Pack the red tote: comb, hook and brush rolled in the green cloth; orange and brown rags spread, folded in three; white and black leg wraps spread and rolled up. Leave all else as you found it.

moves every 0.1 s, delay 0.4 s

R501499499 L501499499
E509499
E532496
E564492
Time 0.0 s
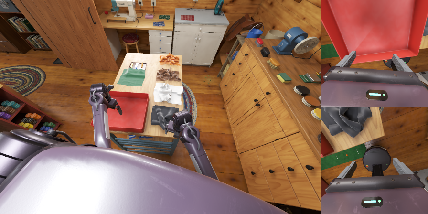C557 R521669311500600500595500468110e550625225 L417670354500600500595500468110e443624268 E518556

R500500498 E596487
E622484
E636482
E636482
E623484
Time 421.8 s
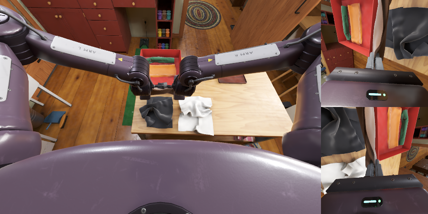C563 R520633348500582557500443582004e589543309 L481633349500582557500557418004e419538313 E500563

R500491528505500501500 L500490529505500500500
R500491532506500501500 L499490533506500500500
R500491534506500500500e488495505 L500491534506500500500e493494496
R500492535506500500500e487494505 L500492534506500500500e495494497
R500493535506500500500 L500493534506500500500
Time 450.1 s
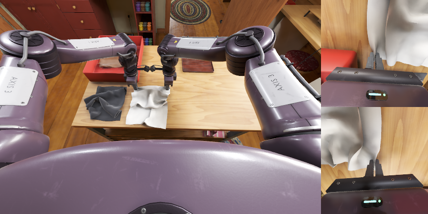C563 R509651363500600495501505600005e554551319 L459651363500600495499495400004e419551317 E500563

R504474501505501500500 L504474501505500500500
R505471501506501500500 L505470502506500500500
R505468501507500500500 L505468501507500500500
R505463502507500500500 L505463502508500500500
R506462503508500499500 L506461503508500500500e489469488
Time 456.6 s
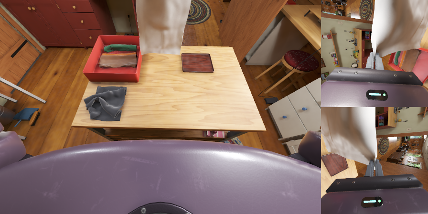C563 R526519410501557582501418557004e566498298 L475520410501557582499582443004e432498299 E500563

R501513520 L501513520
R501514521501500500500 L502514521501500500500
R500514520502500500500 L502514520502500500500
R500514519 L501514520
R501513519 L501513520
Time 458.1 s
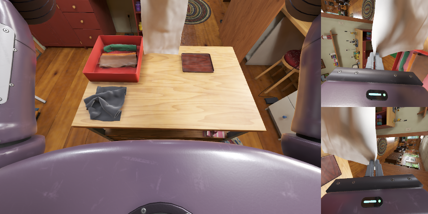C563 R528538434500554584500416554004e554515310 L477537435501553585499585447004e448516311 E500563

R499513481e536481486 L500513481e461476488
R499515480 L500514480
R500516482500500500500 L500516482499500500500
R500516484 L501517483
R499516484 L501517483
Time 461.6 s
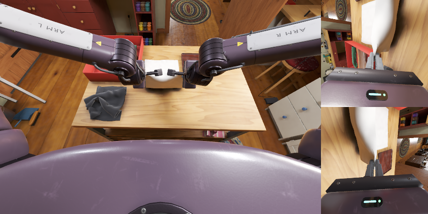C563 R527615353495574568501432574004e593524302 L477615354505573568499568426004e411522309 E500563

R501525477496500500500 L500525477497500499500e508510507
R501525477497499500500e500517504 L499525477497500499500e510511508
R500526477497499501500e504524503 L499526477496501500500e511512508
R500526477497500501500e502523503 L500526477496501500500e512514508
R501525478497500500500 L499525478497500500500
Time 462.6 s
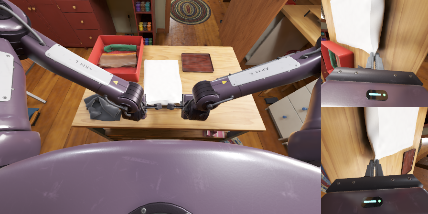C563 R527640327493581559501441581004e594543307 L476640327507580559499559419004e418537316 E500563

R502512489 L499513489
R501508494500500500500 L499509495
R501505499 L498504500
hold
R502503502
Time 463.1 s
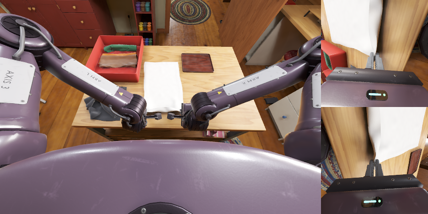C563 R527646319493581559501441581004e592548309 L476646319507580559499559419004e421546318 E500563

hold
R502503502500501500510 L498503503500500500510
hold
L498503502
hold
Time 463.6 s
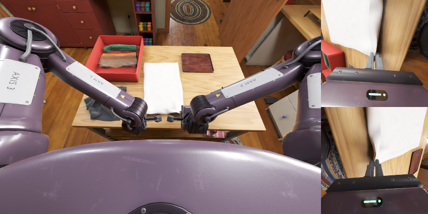C563 R526647318493581559501441581004e591549309 L476647319507580559499559419004e422546318 E500563

hold
hold
R502502501500500500515 L498503503499500500515
hold
L498503502
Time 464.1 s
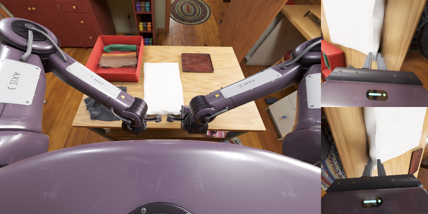C563 R526647318494580559501441581014e591550309 L476647319507580559499559420014e422546318 E500563

hold
R502503502499500499514 L498502502500500500515
Re497503501
R502504501500500500500
hold
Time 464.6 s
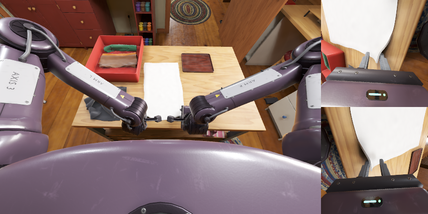C563 R527646318494580559501441581029e591550309 L476647319507581559499559419029e422546318 E500563

R502503502
hold
R502502501500500500503 L498502502500500500503
R502497497 L498497498
R502492493499500500506e498511501 L498492493500500500506e514502504
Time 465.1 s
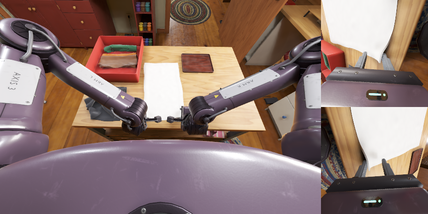C563 R527647318494581559501441581043e590550310 L476647318507581559499559419044e422547318 E500563

R503490491e492510504 L498489491e524496506
R503489492499500500504e487504507 L498488492499499500504e525488505
R499490497494500501500 L501490496493500499500e498482498
R492492502487499503503 L504492500486501497503
R488493503484498504500 L507492503483502496500
R487492502484497504503 L508492503484503495503
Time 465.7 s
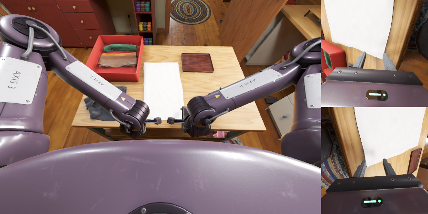C563 R526640313493581558501442581053e589551311 L476640313508581559500559419054e427543319 E500563

R488490502484497505500 L508491503484503495500
R489491502485498505500 L508491502485502496500
R494495502490499503500 L506495501490501497500
L502499502
hold
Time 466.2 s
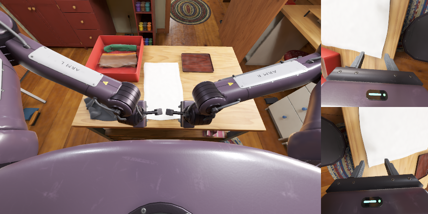C563 R521635313487592537501463593059e599544304 L480635313514592537500537407060e407536311 E500563

hold
hold
hold
L499502501
R500502500 L499502500
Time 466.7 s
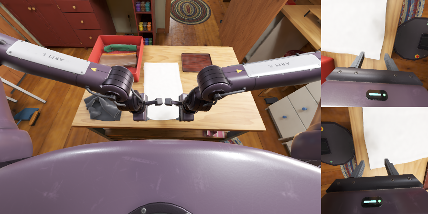C563 R519633313482595526501474597059e601543302 L482633313518595525500526403060e403535309 E500563

hold
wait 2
R500510503496500499495 L501510503496500501494
R501519505493500498500e495502504 L503519504492500502500e508503506
R501522506491500498493 L503522505491500501493
R501521506491500499500 L503522505491500501500
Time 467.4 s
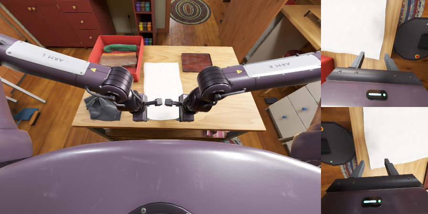C563 R519633313482595526501474597059e601544302 L481633313518595525500526403060e403535309 E500563

R501521505491500499500 L503521504491500501493
R501520504492500499493 L504520503492500502500
R500516503495500499500 L502516503495500501495
R500511502498500499497 L500511502
R500509501 L499509501
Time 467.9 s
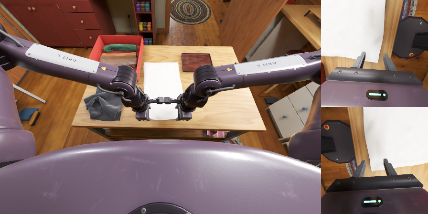C563 R520642314485598512501488599052e598547305 L483642314515598511499512401047e408541312 E500563

R500509501 L500509500
R500509501 L500509501
R500509502 L500508502
L500506502
R499503501500500500494 L500503501500500500493
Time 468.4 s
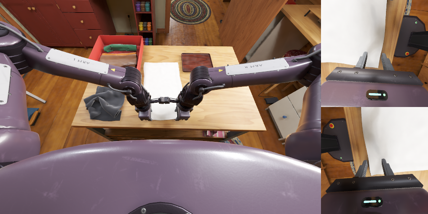C563 R520649315486599505500495600042e596551306 L484649315514599505499505400042e410544314 E500563

R499503500
R500502500500500500493 L500503500
R500502499 L500503499500500500504
R500503499499500500493
hold
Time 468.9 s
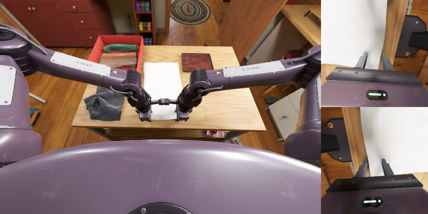C563 R520651315486599506500494600042e595552307 L484651315514599506499506400042e410546314 E500563

R500502499500500500493 L500503498
hold
R500503500499500500493 L500503499499500500493
R500503500 L500503499
R500503500500500500494 L500502499
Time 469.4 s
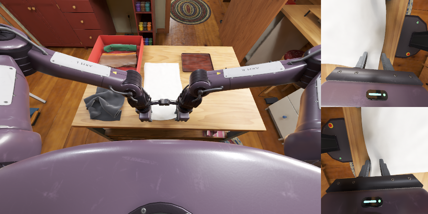C563 R520651315486599506500494600023e596552306 L484651315514599506499507400042e410546314 E500563

R500503499 L500502499500500500504
R501503499499500500496 L500503499e500497500
R501503499499500500500 L500503499499500500493e500497500
R501504500500500500497 Le501496500
R500504500 L499503499
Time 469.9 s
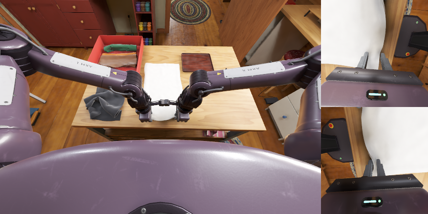C563 R520651314486599506501494600011e596552306 L484651314514599506499506400035e410546314 E500563

R501504499499500499500 L499503499500500500504
hold
R500505499499500500497 L500503500499500500493
R500505499499500500504
R501505499499500499504
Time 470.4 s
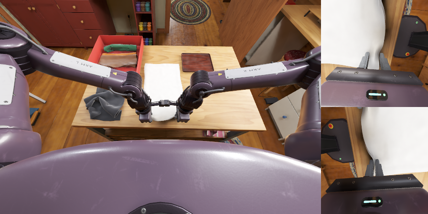C563 R519650314485599507501493600005e596552306 L484651313514599506499506400030e410545314 E500563

hold
L499503500499500501493
R501505500499500500500
L500503501499500500496
hold
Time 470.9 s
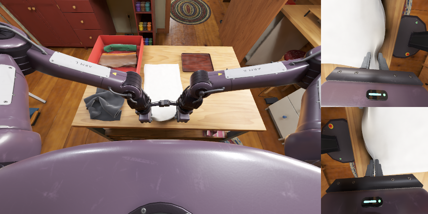C563 R519650313486599507501493600004e596552306 L484651313515599506499506400017e410545314 E500563

L500503501500500500497
hold
hold
R501501502493500499500e497494502 L499499502493500500500
R501497504487500499500 L499495505487500500500
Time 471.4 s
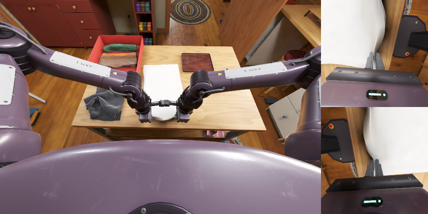C563 R520650313485599507501493600004e596552306 L484650313514599506499506400005e411545314 E500563

R500494505485500500500 L500493507486500500504
R500492506486500500500 L500491506486500500500
R500490506486500500500 L500490506486500500500
R500490506486499500500 L500491507486500500500
R500493510485500500500 L500494510485500500500
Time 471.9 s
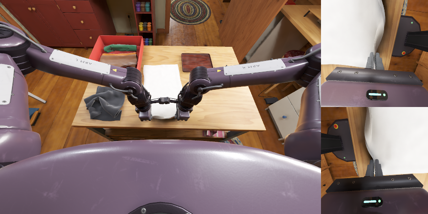C563 R520649314486599495501506600003e595550307 L484649314514599494499494400004e411544314 E500563

R500497513484500500500 L500497513484500500500
R499499515484500500500e480497509 L500499515484501500500
R499499516484500499500e474493512 L500499516484501500500
R500498515484500499500e470491511 L499498515483500501500
R500498515485500500500e468491509 L500498515484500501500
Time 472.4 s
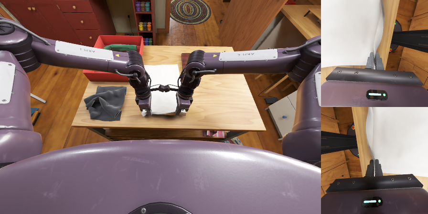C563 R520644318485594468501532595003e588549311 L484644318514594468499468405004e416544316 E500563

R500502515489500500500e471494506 L501503515489500500500
R500507515493500500500e477498504 L501507515493500500500
R500509514495500500500 L499509514495500500500
R500510514495500500500 L499510514496500500500
R500510514495500500500 L499510515495499500500
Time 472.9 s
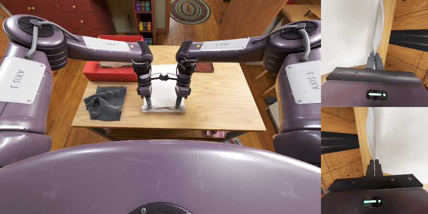C563 R520642325486580441501559581003e568546317 L484642326513580441499441420004e433546319 E500563

R500510514495500500500 L500510514495499500500
R500507510 L501507510
L500504505
R500502503
hold
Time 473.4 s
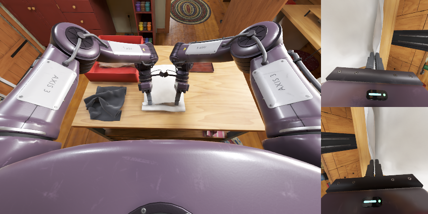C563 R520645332485575435500565576003e551551319 L484645332514575435500434425004e449552319 E500563

hold
L500503504
R500502503500500500510 L500502503499500500510
R500501501 L500500501499500500509
R500499499499500500523 L500499499500500500521
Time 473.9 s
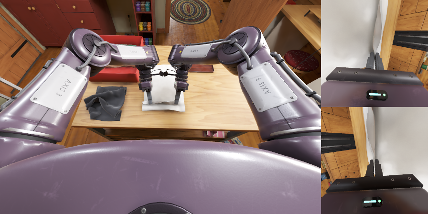C563 R520646333485574434500566575003e550552319 L484646333514574434500434425004e450553319 E500563

R500498498 L500498498
R499498499 L500498499
hold
R500502502
hold
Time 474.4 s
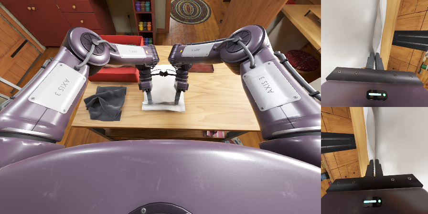C563 R520645331485574434500567575025e552551319 L484645332514574434499434425013e448551319 E500563

R500501505501500500503 L500501504500500500504
R500497510504500500500 L500497510504500500500
R500493515507500500506 L500493516507500500500
R500491518509500500500 L500491518508500500500
R500492515509500499503 L500492515509500501506
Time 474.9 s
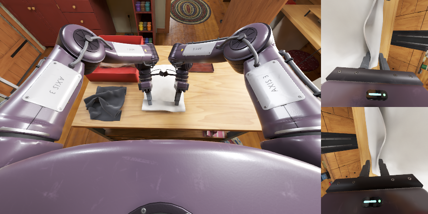C563 R520644331485574434500566575026e553550319 L484644331514574434499434425029e447551320 E500563

R501494507511500499500 L500495507511500501500
R500496500513500500503 L499496500513500500503
R499496498513500501500 L500496497514500500500
R500496496513500500504 L501495497514500500503
R500496497513500500500 L500496497513500500500e468487491
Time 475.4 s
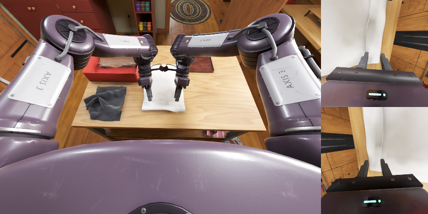C563 R520640337486583446501554584035e563544318 L484640337513583446500446416035e438545319 E500563

R500496498513500500503 L500496497513500500504e470485490
R500496497513500500500 L500496497513500500500
R500497496514500500500 L500497497513500500500
R499501495514500500500 L500501496513500499500
R500504494513500500500 L500504494514500500500
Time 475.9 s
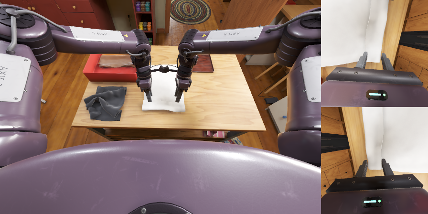C563 R520636335486594470500531595045e581539313 L484636335513594470499470405045e420539316 E500563

R500505494513500500500 L500505494514500500500
R500505494514500500504e516494490 L500505494514500500503
R500505494514500500500 L500505494514500500500
R500504494514500500505 L499505493513500500505
R500504494514500500500 L499505493513500500500
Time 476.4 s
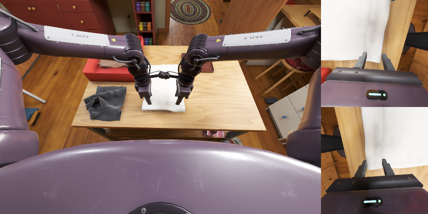C563 R520635332486599496501504600045e591538308 L484635332514599496499496400045e411536313 E500563

R500504494512500500500 L500504495512500500500
R500503497506500500500 L500503498507500500500
L500502500e503494500
R499502502500500500500
hold
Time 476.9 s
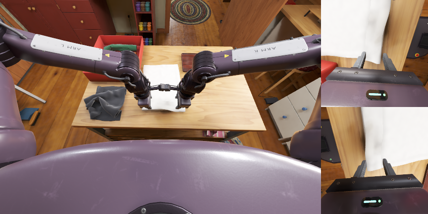C563 R520637328486596522501477597050e595538306 L484637328514597522499522403050e408537312 E500563

hold
hold
R500510500497500500497 L500510502497500500497
R500518498495500500500 L500518503495500500500
R500521498494500500500 L500522503494500500500
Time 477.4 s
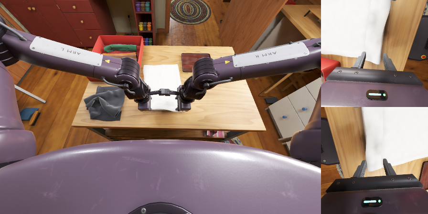C563 R520637327486596526501474597050e595538306 L484637327514596526500526403050e409536312 E500563

R500520499495500500497 L500520502495500500500
R500518499497500500500 L500517501497500500500
R500515499499500500497e497502502 L500514501499500500497
R500512501e500501500 L500513501
R500511502e499503501 L500512501500500500497
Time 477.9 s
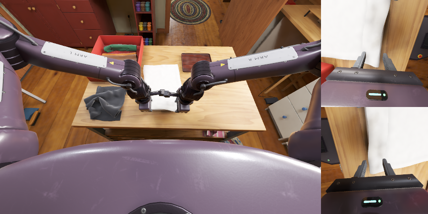C563 R520645326486597519501481598045e594542307 L484645328514597518500519402047e410541313 E500563

R500508501 L500508502
R499504501500500500497 L499504502500500500497
R499503500 L499503501
R499503501500500500497 L499503501500500500497
R499503500 L499503500
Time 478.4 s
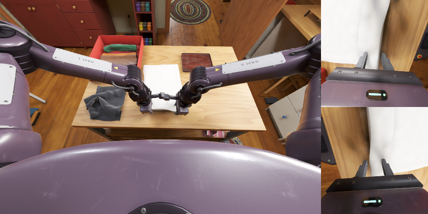C563 R520650326486597518501482598042e592545308 L484650328514597517499518402041e411544314 E500563

R500502499500500500497 L500502499500500500497
R500502498 L500502498
R500502498500500500497 L500502498500500500497
R500502498 L500502498
R499501499499500500497 L499501498500500500497
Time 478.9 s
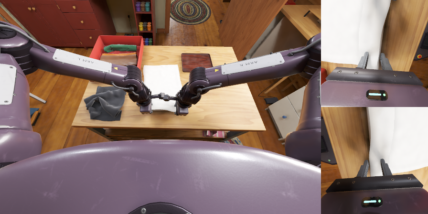C563 R520651325486597518501482598033e592545308 L484650327514597517499518402032e411545314 E500563

R499501499 L499501498
R500501499500500500497 L500502499499500500497
R500502499 L500502499
R500502499500500500497 L500501499500500500497
R500501498 L500501499
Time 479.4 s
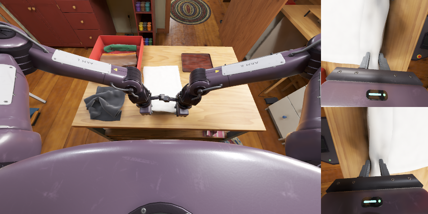C563 R520650323486598517501483599027e592545308 L484650326514597518499518402027e411545314 E500563

R500501499500500500497 L500502499500500500497
R500502500
R500502501500500500497 L500502500499500500497
hold
R500502501499500500497 L500502501500500500497
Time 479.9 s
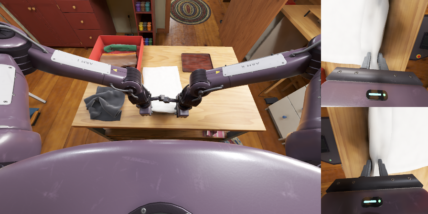C563 R520650322486597518501482598019e593545308 L484650325514597518499518402018e410545314 E500563

hold
R500502502500500500497 L500502501500500500497
hold
R500502501500500500497 L500502501500500500497
R500502501499500500500 L500502501498500500500
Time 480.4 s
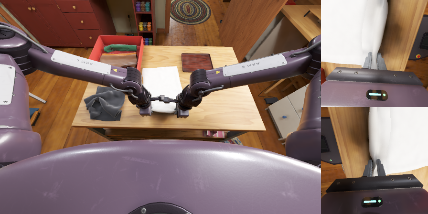C563 R520650322486598517501483599013e593545308 L484650324514597517499518402015e410545314 E500563

R500501502493500500497 L500500502492500500497
R500499503486500500500 L500498503486500500500e502493500
R500497504483500500500 L500497504484500500500
R500496505483500499500 L500496504483500501497
R499496504483500499500 L500495503483500500500
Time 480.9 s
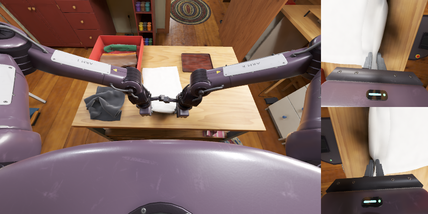C563 R520649322486598511501489599005e593545308 L484650325514598510499510401013e410545314 E500563

R499496503483500500506 L499495503483500500500
R499497505483500500500 L499497505484500500500
R500499507483500500500e485499507 L500499506484500500500
R500500508484500500500e484497508 L500500507484500500500
R500499508484500500500e482499508 L500500508484500500500
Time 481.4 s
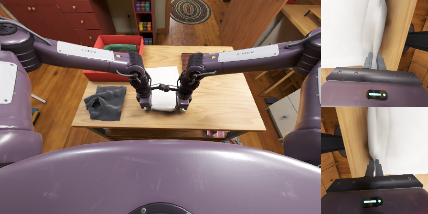C563 R520646323486597482501518598005e588544311 L484646325514597482499481402013e415544315 E500563

R500500508484500500500 L500500507484501500497
R501501508484500499500 L499500507484501500500
R501502509484499499500 L500502508485500501500
R500504510485500500500 L499505509485500501500
R500507510486500500500e459507504 L499507510486499500500
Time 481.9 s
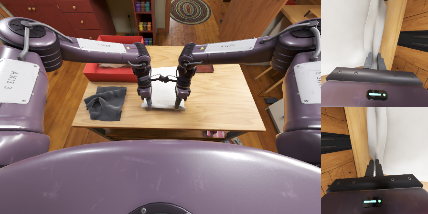C563 R520645327485587453501547588005e575546316 L484645328514587453499453412013e427547319 E500563

R500506511488500500500e458506501 L501507511487499500497e539508497
R499504509492500500500e476503499 L500504509e521501498
R500503505
hold
L500503503
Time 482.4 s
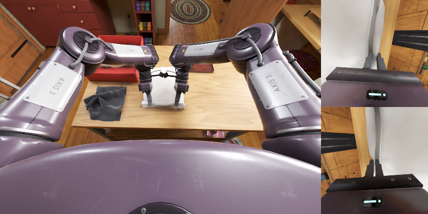C563 R520646331485571431500570572005e549552319 L484646332513571431499430428013e452553319 E500563

L500503503
L500501502499500500500
L500499501499500500515
L500499500
L500499499500500500529
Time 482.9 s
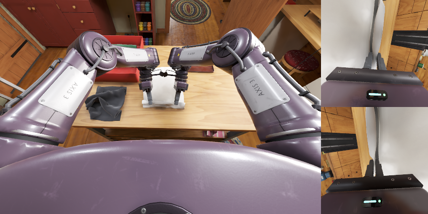C563 R520646332485570430500570571005e546552319 L484646332514571431500430429013e454554319 E500563

L500498499
L500498500
hold
hold
hold
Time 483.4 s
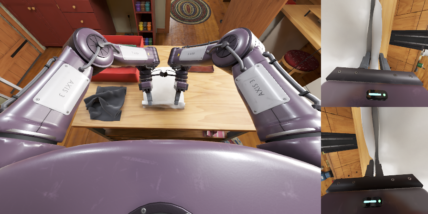C563 R520646332485570430500570571005e546552319 L484644330514571431500430429041e451551319 E500563

L500502504
L500496508503500500503
L500491514507500500504
L499488517509500500500
L499489515509500500507
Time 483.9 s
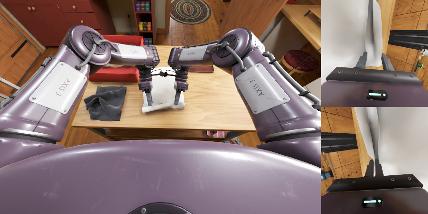C563 R520646332485570430500570571005e546552319 L484643330513571431499430429042e451551319 E500563

L500493509511500500500
L500497503513500500504
L500497502515500500500
L500497501515500500504
L500497501515500500500
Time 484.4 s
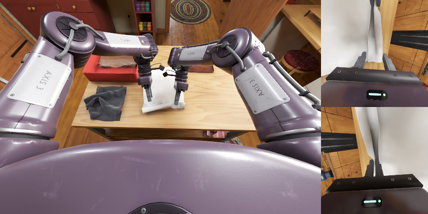C563 R520646332485570430500570571005e546552319 L484638335513582444499443418049e440544320 E500563

L501497501515500500503
L501498501515500500500
L500498501515500500503
L500501499515500500500
L500504498515500500504
